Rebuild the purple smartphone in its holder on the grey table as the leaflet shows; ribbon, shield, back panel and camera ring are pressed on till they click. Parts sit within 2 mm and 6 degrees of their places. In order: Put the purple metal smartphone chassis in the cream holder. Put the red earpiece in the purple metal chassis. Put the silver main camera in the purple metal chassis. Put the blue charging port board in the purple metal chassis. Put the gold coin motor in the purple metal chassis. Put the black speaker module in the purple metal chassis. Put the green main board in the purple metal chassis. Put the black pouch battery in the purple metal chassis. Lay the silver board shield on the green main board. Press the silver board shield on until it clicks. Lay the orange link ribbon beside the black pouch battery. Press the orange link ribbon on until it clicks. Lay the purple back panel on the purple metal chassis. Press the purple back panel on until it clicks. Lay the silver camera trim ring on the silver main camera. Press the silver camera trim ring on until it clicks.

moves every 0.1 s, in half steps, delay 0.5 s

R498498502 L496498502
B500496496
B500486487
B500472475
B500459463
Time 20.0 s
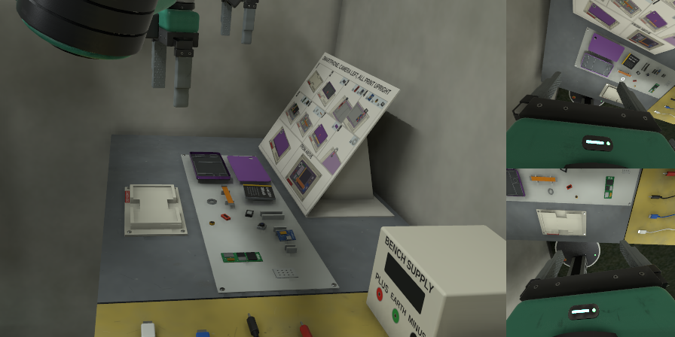C521 R473553454500600500542500409110e468508362 L494542557499600500542500409110e411522578

R502502484 B500449453
L501496488 B499442446
B499439443
B498439443
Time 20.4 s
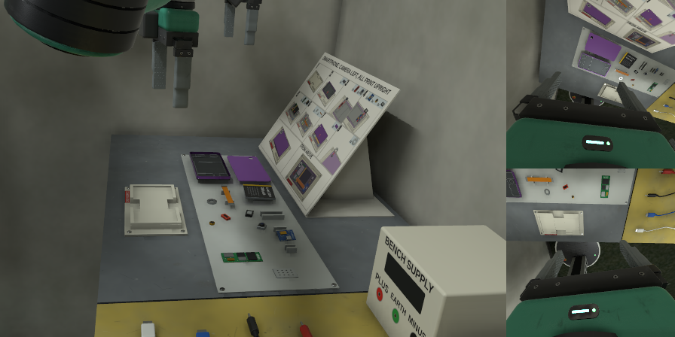C521 R475552442500600499538499407110e467508352 L501542544499600499538500407110e417522570

B499444447
B499451454
B500461464
B500474476
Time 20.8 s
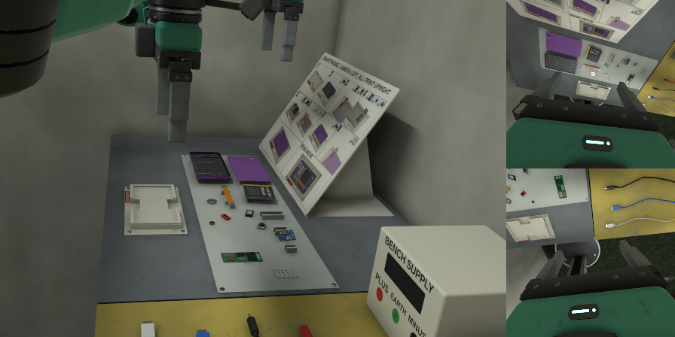C521 R479553403500600500524500403110e457508313 L520542500499600500524501403110e442522536

B500488488
hold
hold
hold
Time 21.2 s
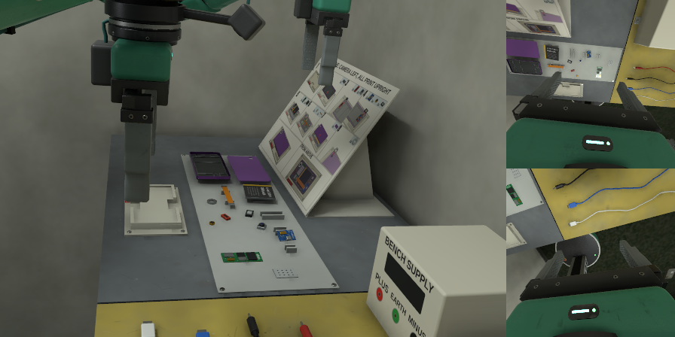C521 R477553365500600500511500401110e444508280 L531542456499600501511501401110e458522504

hold
hold
hold
hold
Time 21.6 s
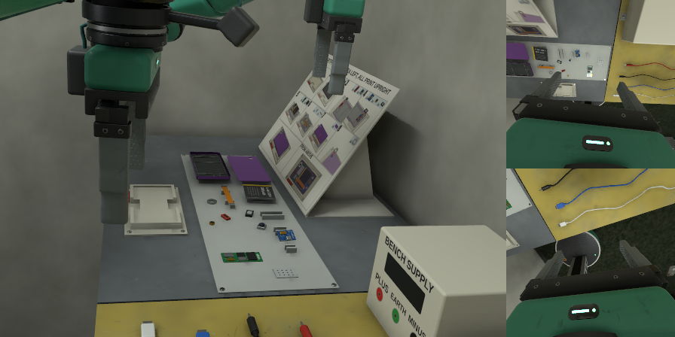C521 R477553362500600500509500400110e442508276 L532542452499600500509500400110e460522499

hold
L493496509
L488494517500502500500e500492522
L480496534500510500500e494482554
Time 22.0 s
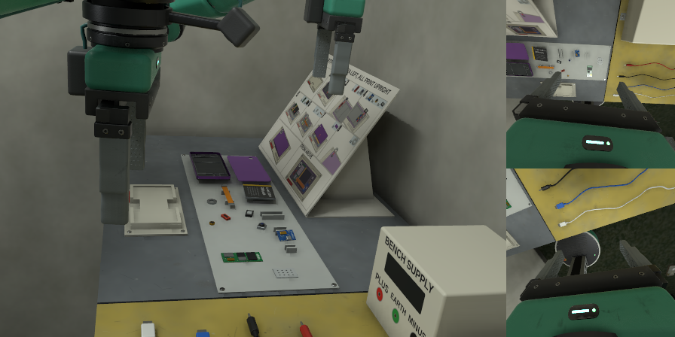C521 R477553360500600500509500400110e441508275 L532542450499600501509501400110e461522498

L472502551500520500500e485474579
L462510572500532500500e475468602
L454516585498540500492e463460617
L449522593498544500500e454452622
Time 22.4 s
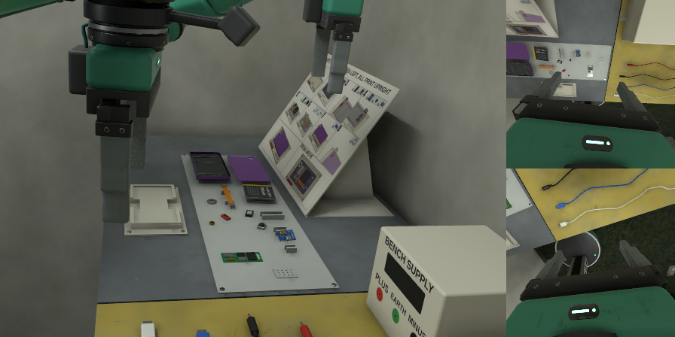C521 R477553361500600500509500400110e441508275 L531541452499600501508501400110e460522501

L449526593500544500494e447448615
L449530593500544502500e441466596
L449532593498544502494e435486579
L450536591500544502500
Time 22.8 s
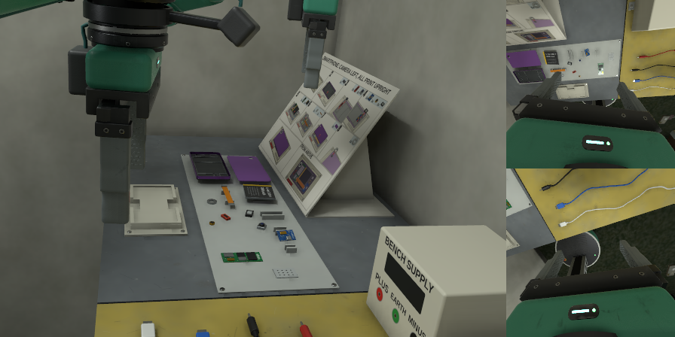C521 R477553361500600500509500400110e441508275 L524543466500600501487501401101e455516522

L450538591500542500495
L452540589500542500500
L452542589500542500500
L454546585500540500500
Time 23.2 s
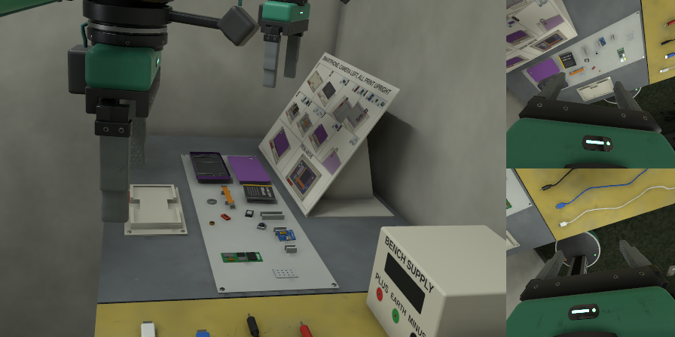C521 R477553361500600500509500400110e441508275 L512551488500600500452500412089e442508543

L454552583500540500500
L455556581500540500500
L457560578500538500500
L460564574500536500500
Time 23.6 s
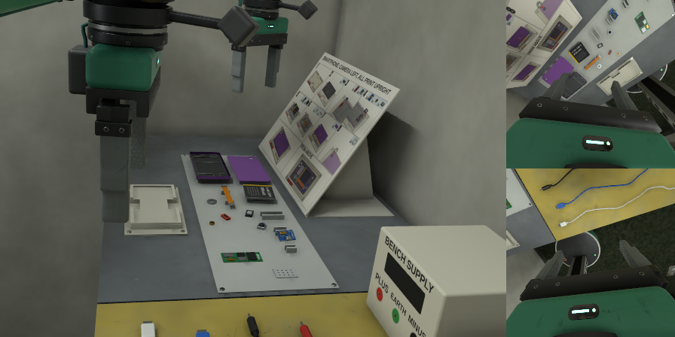C521 R477553361500600500509500400110e441508275 L502560507500600500427500431084e426507556

L462570570500534500500
L465576564500532500500
L468584555500528500500
L475586543500518498500e490514499
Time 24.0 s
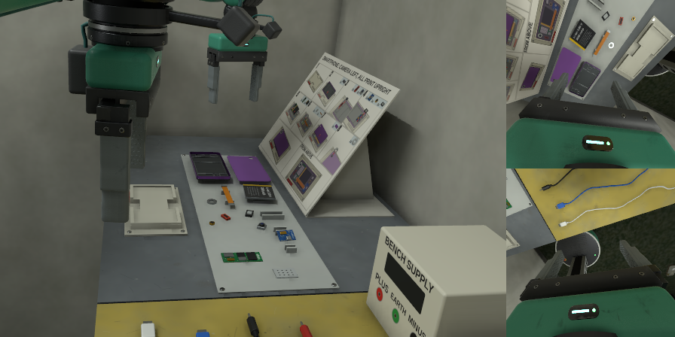C521 R477553361500600500509500400110e441508275 L493573524500600500411500455084e412506564

L482584532502510498500e499518494
L488570519
L493554507500500500500
L498536502
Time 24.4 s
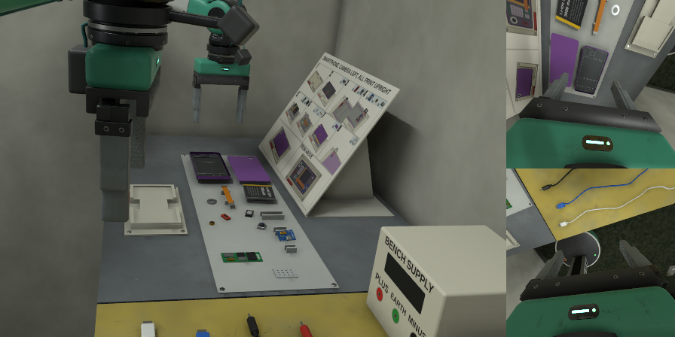C521 R477553361500600500509500400110e441508276 L487588536499600499403499474084e403506567

L498522498
L498510498
L498504500
hold
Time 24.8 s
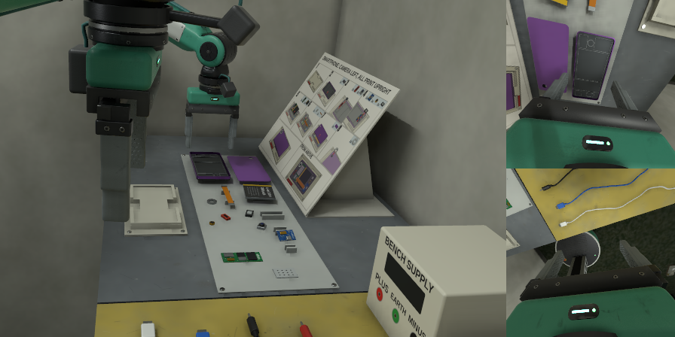C521 R477553361500600500509500400110e441508276 L484603541499600500402499478084e403510566

hold
hold
hold
hold
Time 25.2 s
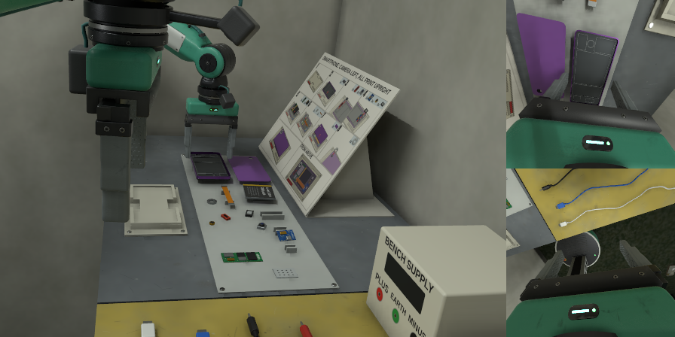C521 R477553361500600500509500400110e441508276 L484607542499600500402499478084e404512565

L496496496
hold
L498496498
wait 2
L498502500
L500508500
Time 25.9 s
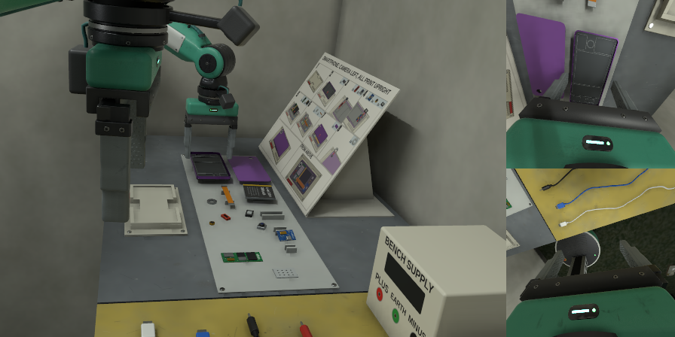C521 R477553361500600500509500400110e441508276 L484607541499600500403499478084e404512565

L500516500
L500520500
L500518500
L500512500
hold
L498500498
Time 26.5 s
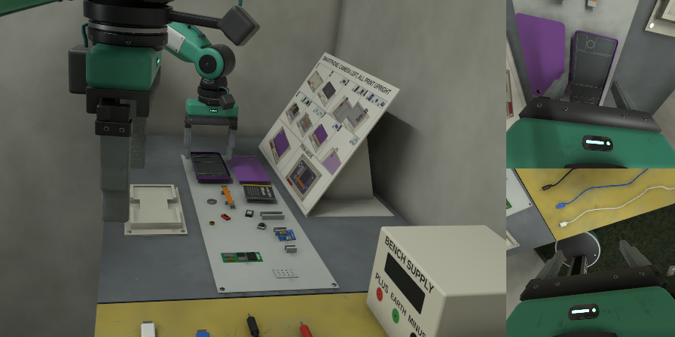C521 R477553361500600500509500400110e441508276 L485608541500600500402499478084e404513564

hold
L498498498500500498485
hold
hold
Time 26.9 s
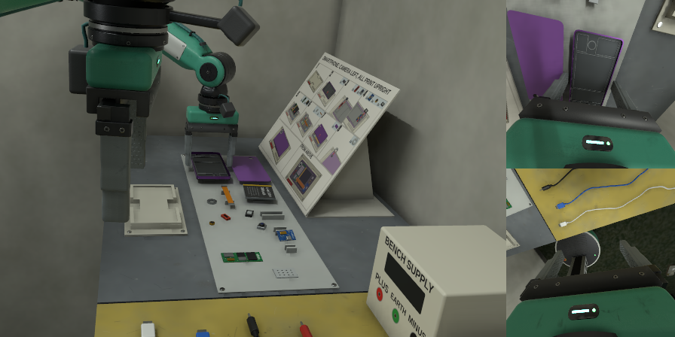C521 R477553361500600500509500400110e441508276 L485612542499600500403499478084e405515563

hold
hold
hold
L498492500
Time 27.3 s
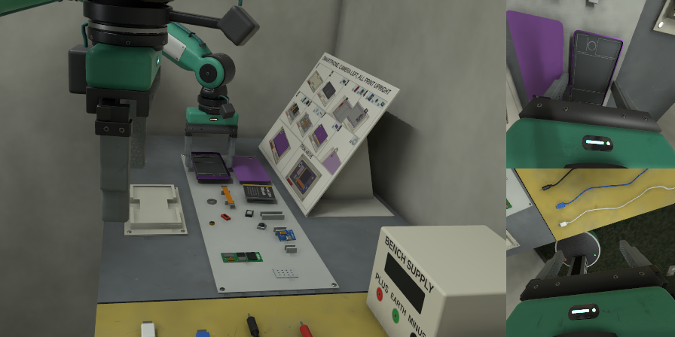C521 R477553361500600500509500400110e441508276 L485612541500600500402500478074e405515564

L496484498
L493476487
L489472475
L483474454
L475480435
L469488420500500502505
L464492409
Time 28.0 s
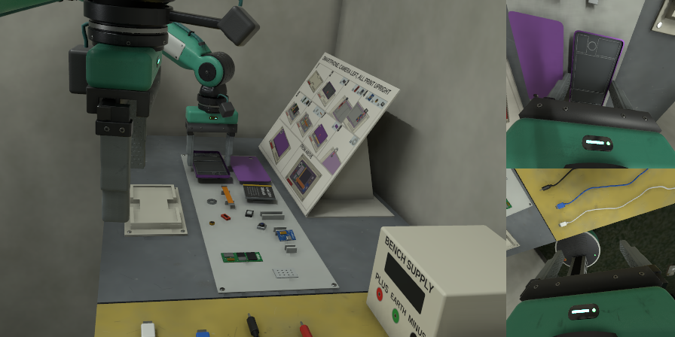C521 R477553361500600500509500400110e441508276 L484609540500600500403500478074e404514564

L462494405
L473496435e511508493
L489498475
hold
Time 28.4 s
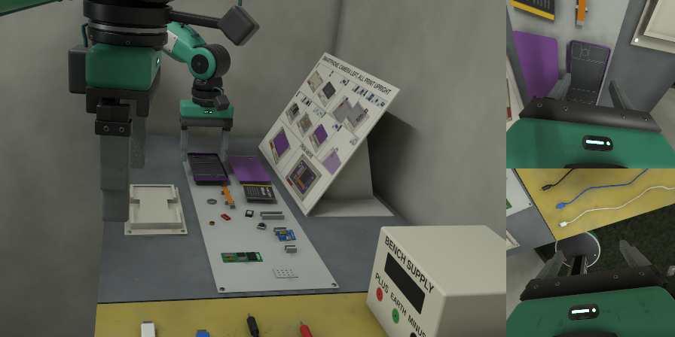C521 R477553361500600500509500400110e441508276 L481606530500600500403500478070e403513565

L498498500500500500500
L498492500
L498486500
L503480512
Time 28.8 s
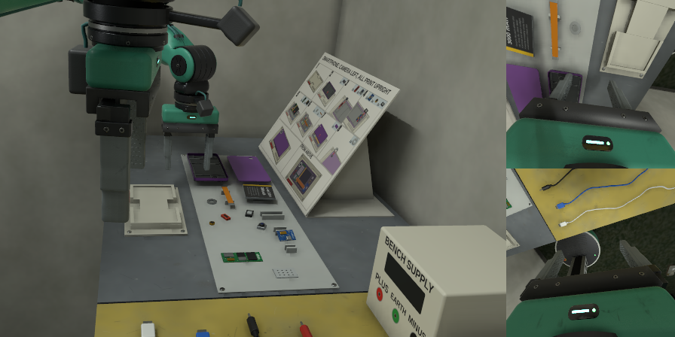C521 R477553361500600500509500400110e441508276 L475605514500600500403500478070e404515564

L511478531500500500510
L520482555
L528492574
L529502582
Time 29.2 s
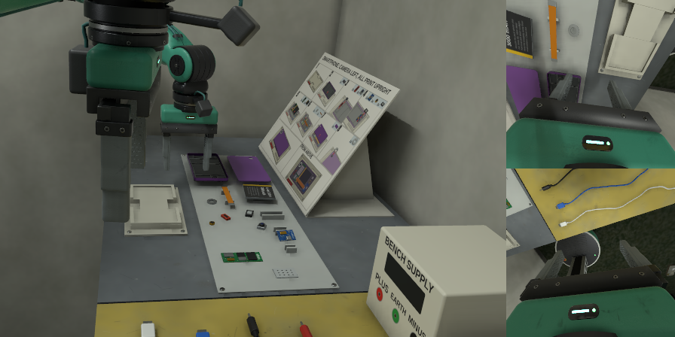C521 R477553361500600500509500400110e441508276 L475604514500600500403500478070e404514564

L527508582
L523512567
L519516550500500498503
L511516529
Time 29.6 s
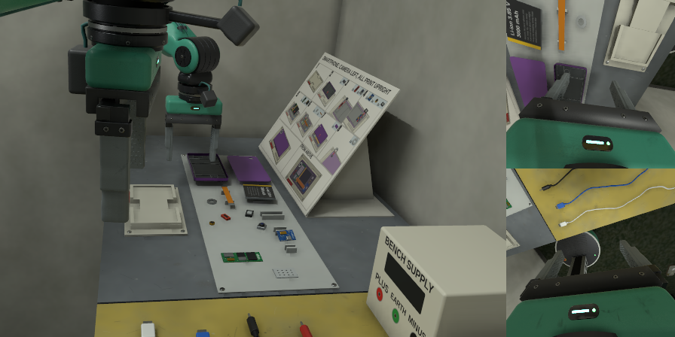C521 R477553361500600500509500400110e441508276 L478600523500600500403500478080e403511566

L503514512
L500510502
L498506500
hold
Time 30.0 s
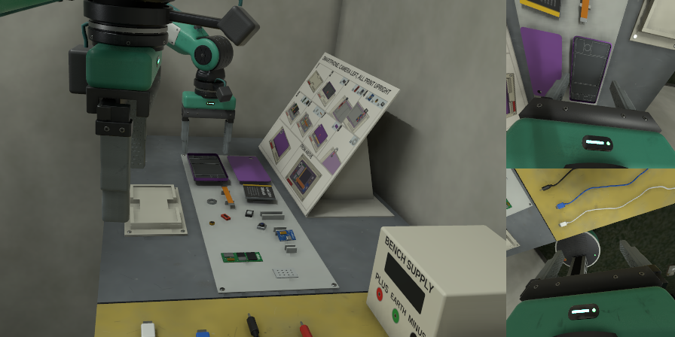C521 R477553361500600500509500400110e441508276 L484603539500600500403499478080e403511566

hold
L498498498
L497502494
L495508489
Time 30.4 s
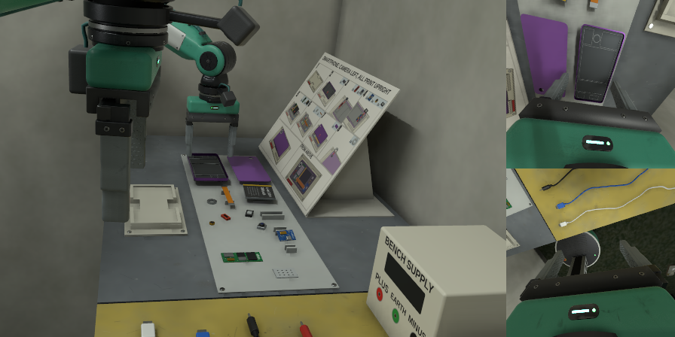C521 R477553361500600500509500400110e441508276 L485606542500600500403500478083e404512565

L494516485
L492520483
L495518489
L498512496
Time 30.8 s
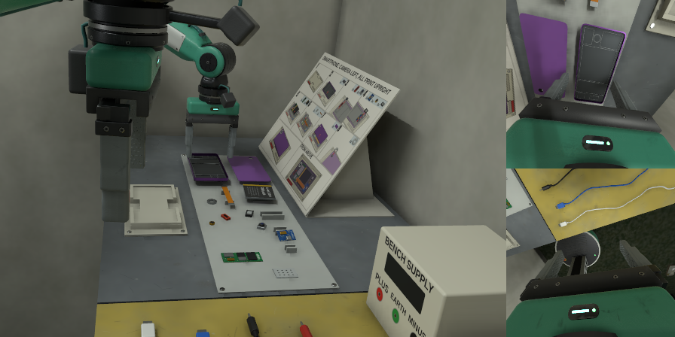C521 R477553361500600500509500400110e441508276 L485607541500600500403500478083e404512565

L498506500
L498502500
L498500500
hold
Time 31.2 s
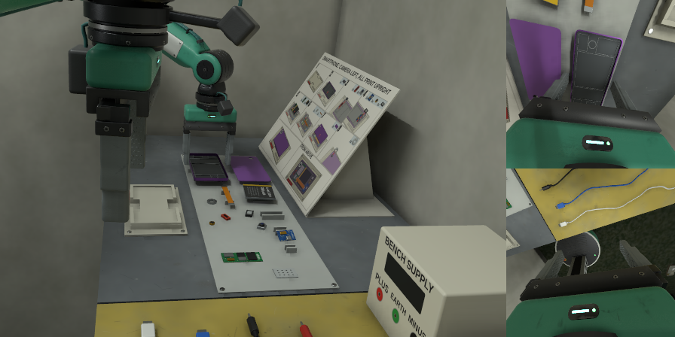C521 R477553361500600500509500400110e441508276 L484611539500600500403500478083e404514564

L498498498500500500487
hold
hold
hold
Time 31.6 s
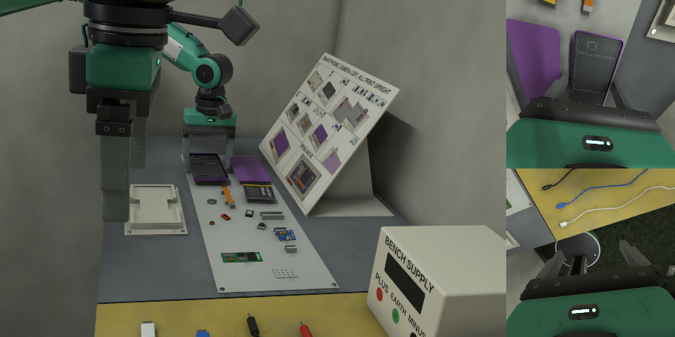C521 R477553361500600500509500400110e441508276 L484612539500600500403500478083e404515564

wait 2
L498490500
L496482498
L492474485
L487472468
L478476445
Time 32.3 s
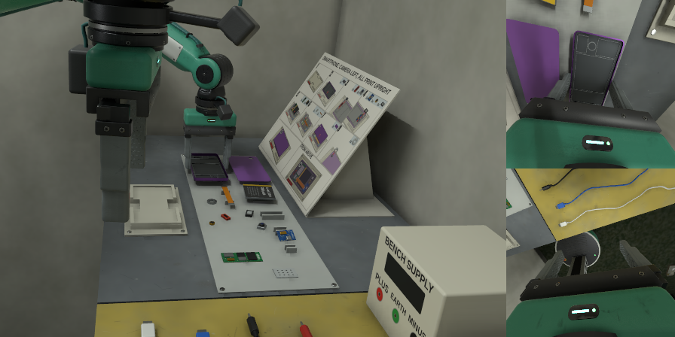C521 R477553361500600500509500400110e441508276 L484612539500600500403500478074e404515564

L470482424e506500499
L464486407
L461490399
L459494395
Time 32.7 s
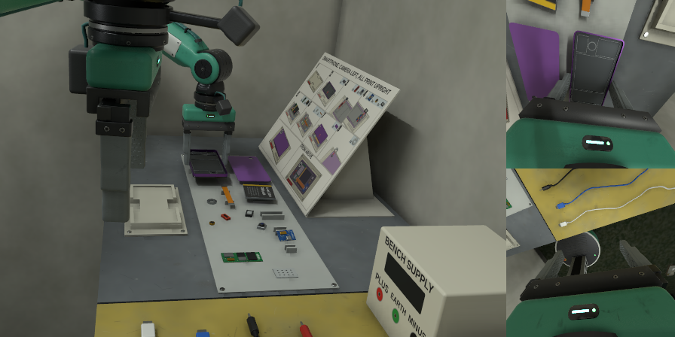C521 R477553361500600500509500400110e441508276 L483608535500600500403500478074e403513565

L459498395
L459500399
L462502407
L471502420
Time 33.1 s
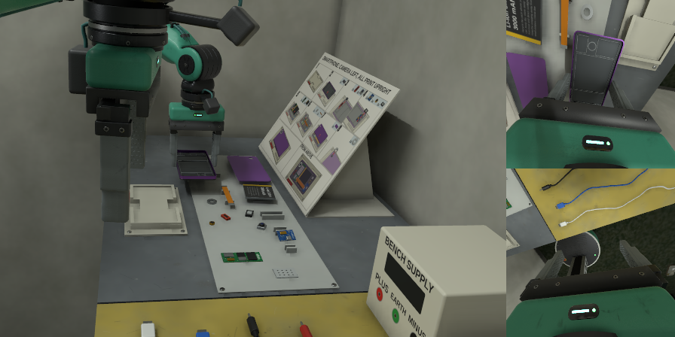C521 R477553361500600500509500400110e441508276 L475605514500600500403500478074e404514564

L475504437
L479506453
L486508466
L492508481
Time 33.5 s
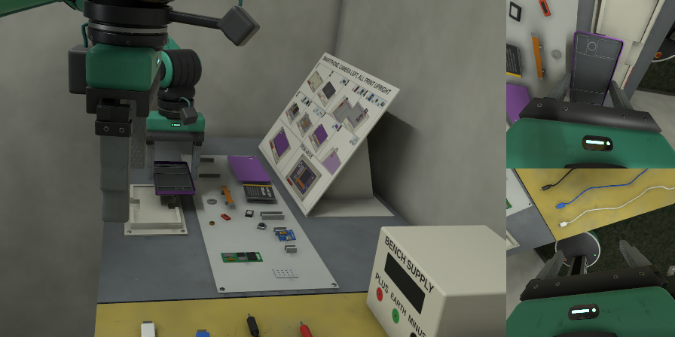C521 R477553361500600500509500400110e441508276 L467605494500600500403500478074e407521560

L497508494
L498506500
hold
hold
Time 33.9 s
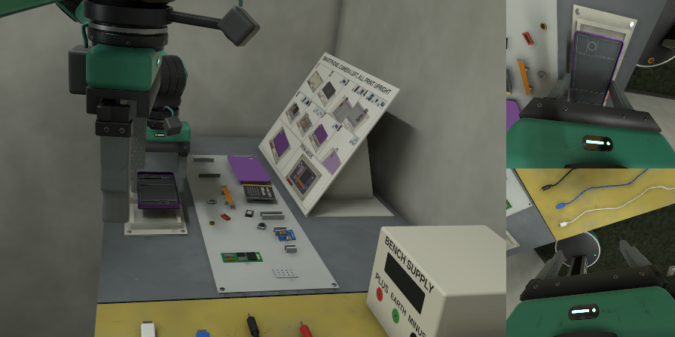C521 R477553361500600500509500400110e441508276 L464607484500600500403500478074e409526556

hold
hold
L498500502
L498500504
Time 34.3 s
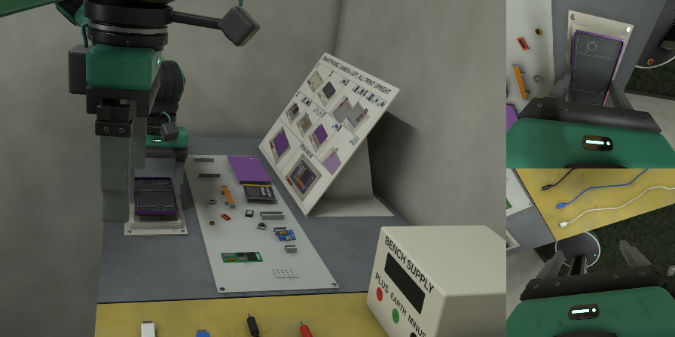C521 R477553361500600500509500400110e441508276 L464608484500600500403500478074e409527555

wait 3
L498502500502502504500
L496508498501502508500
L496508498501500506500
L498504498502500504500
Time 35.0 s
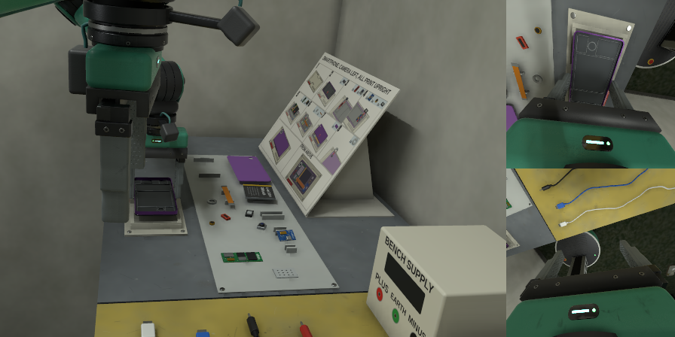C521 R477553361500600500509500400110e441508276 L463609485500600500403500478074e409527555

L500502498
L502500498
L502500498500500498500
L500500498498500496500
L498502500499500494500
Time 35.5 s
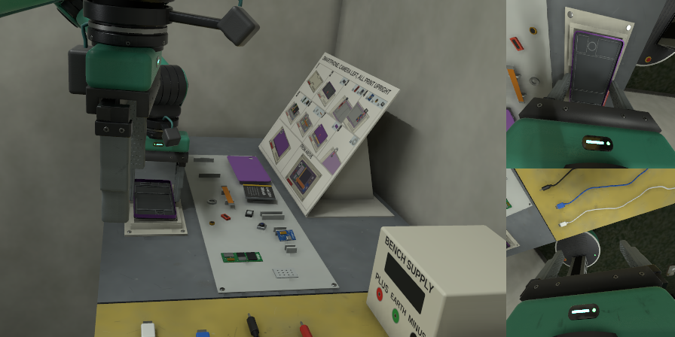C521 R477553361500600500509500400110e441508276 L463610484495600501402496478074e411528554

L498504500497500494500
hold
L496504502498500498500
hold
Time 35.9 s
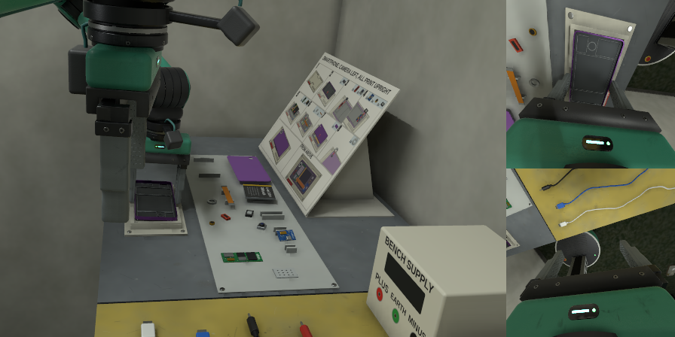C521 R477553361500600500509500400110e441508276 L464611484496600501402496478074e411529553

hold
hold
hold
L498498500500500500510
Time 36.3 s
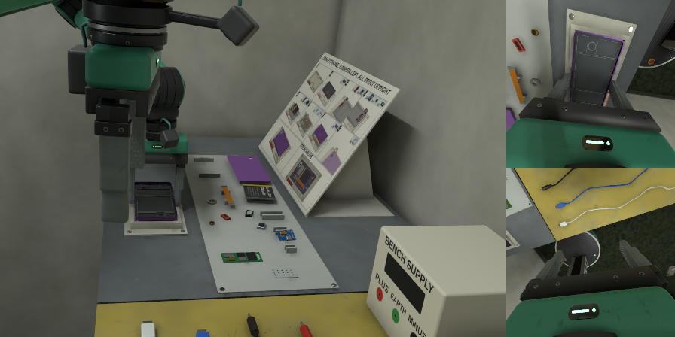C521 R477553361500600500509500400110e441508276 L464611484500600500402500478074e409528554

L498500500500500500504
hold
hold
L498494500
L498486500
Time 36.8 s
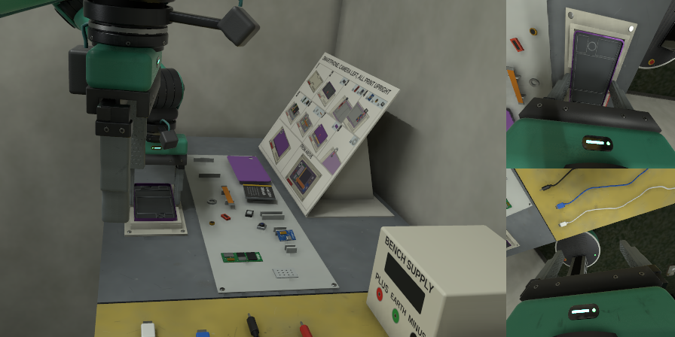C521 R477553361500600500509500400110e441508276 L463612484500600500402500478074e409529554

L506480501500506500500
L518476498500514500500
L532476498500530500486
L549482495500548498500e544484489
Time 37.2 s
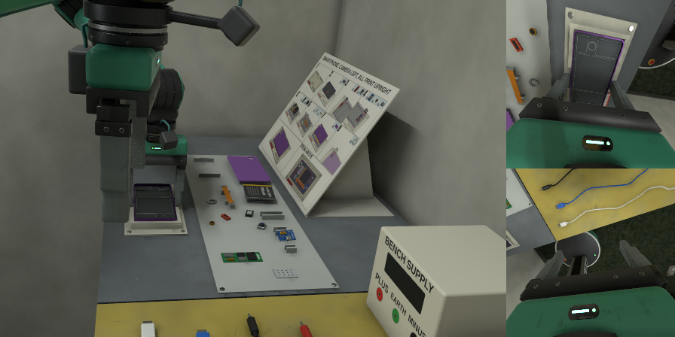C521 R477553361500600500509500400110e441508276 L463612484500600500402500478078e409529554

L561490495500562498474
L567494493500568500500
L567498495502570500482
L569498496500572498500
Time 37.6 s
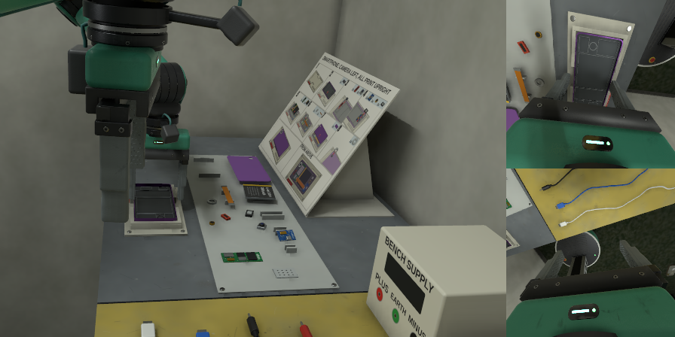C521 R477553361500600500509500400110e441508276 L466608484500600499401500486075e412527554

L565500495500568498500
L559502495500562500500
L547506495500550500500
L537508496500536498500
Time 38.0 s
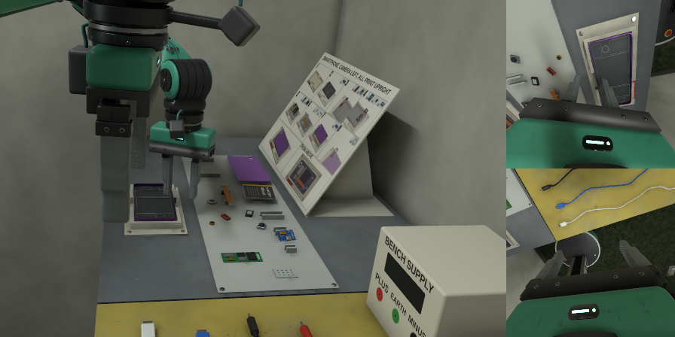C521 R477553361500600500509500400110e441508276 L481606483499600500407500537026e423524550

L524508499500522498500
L510510501
L502510500
L498506500
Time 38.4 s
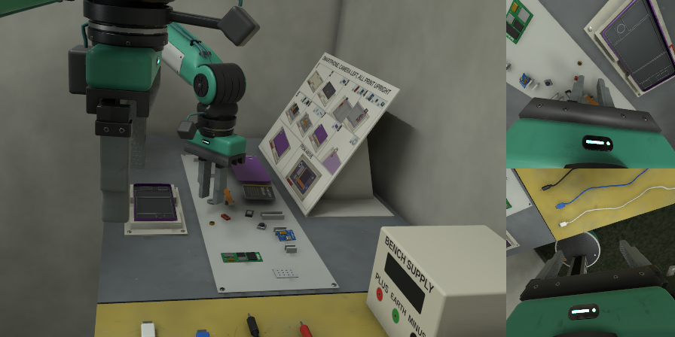C521 R477553361500600500509500400110e441508276 L494607482499600500433500574026e432523544

hold
hold
hold
L498504500
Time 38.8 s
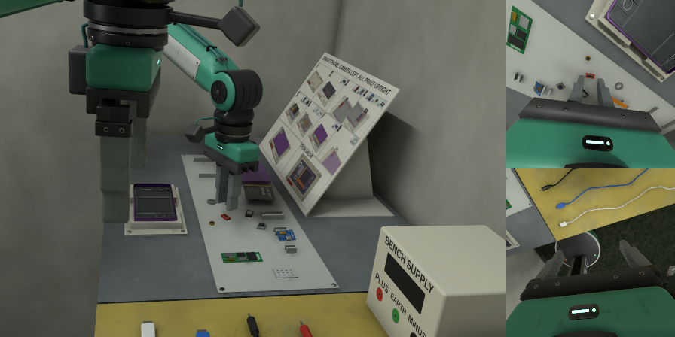C521 R477553361500600500509500400110e441508276 L498610482499600500440500580026e434523542

L496508498
L496514498
L498516500
L498514500
L498508500
